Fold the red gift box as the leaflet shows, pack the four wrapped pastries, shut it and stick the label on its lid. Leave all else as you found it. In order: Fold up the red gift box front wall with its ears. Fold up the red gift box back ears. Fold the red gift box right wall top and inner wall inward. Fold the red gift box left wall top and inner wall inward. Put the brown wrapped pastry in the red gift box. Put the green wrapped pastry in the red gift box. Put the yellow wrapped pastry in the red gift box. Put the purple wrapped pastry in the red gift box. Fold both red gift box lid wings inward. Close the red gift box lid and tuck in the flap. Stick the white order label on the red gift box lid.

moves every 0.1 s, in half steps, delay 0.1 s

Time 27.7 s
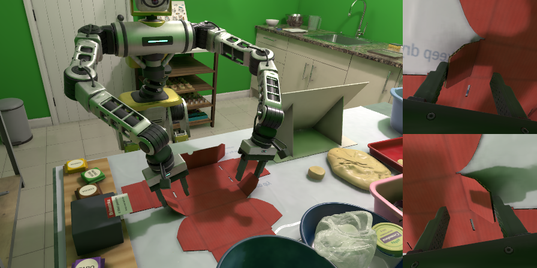C529 R488640410525596512413528459060e418568443 L539640434475596488413472458060e556565510

R535478517502500494500e510488500 L465478483498500506500
R535486517502500494495 L465488483498500506494
R537494516504500494500 L463496484496500506500
R539506518504500492495 L461506484496500508495
R535516517505500488500 L465516483495500512500
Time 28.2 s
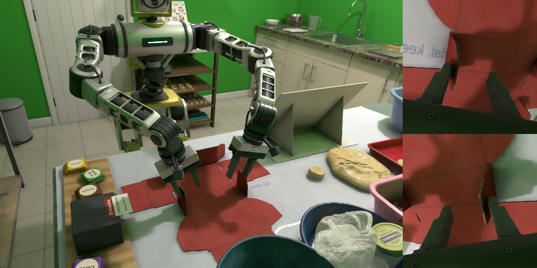C529 R498637415530594515415534459045e422568444 L529637430469594485415466459045e553565506

R531522513507502486495 L469522485493500514495
R522530511507500486500 L478530489493500514500
R518532507505500488500 L482532491495500512500
R512534505504500492500 L488534495496500508500
R506526502500500498500 L494526498500500500500
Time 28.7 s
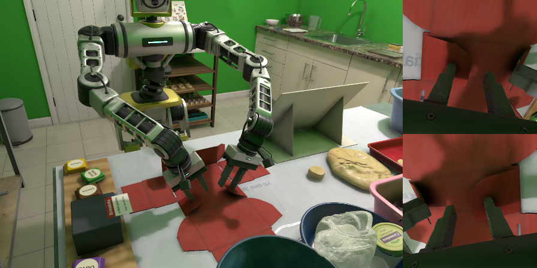C529 R503644417540589520419545462040e425574446 L523644427459589481420455461040e550571506

R484490493493500512500 L514492507506500490500
R463460482487500525500 L533458515509500480500
R457468478483500531500 L541458516511500474500
R461494482483500531500 L537478516513500471500
R465508481483502531500 L535492517515500471500
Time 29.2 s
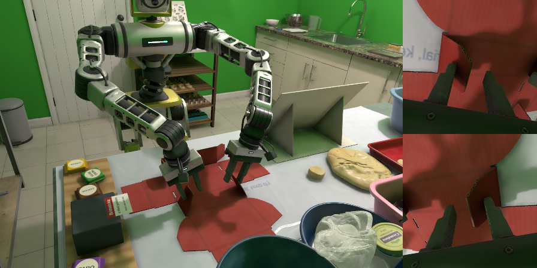C529 R497641414524596510413526458040e424568445 L530639430474596487414470459040e551566505

R467510479481502531472 L535494517515500471500
R477514481485500527500 L535492517515500471500
R487518483489500518500 L533492515513500471500
R494514490 L520496509507500482500
R498506496498500502500
